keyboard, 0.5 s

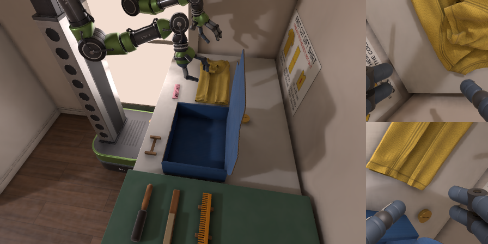R 70 577 774, 61 79 3, 66 -53 53, 45, tips 0 -32 146, 12 31 147, -12 31 147. L 147 552 1036, 58 78 -22, -53 58 63, 71, tips 0 44 145, 12 -44 147, -12 -44 147. Base. Camera 730, -1 76 65, 100 2 0

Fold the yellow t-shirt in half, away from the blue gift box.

R> a3 r1 w1 i2 e3 l1 x1 middle 0 -1 0 L> a2 r2 k2 q3 x2 thumb 0 -3 0 index 0 1 0 middle 0 1 0
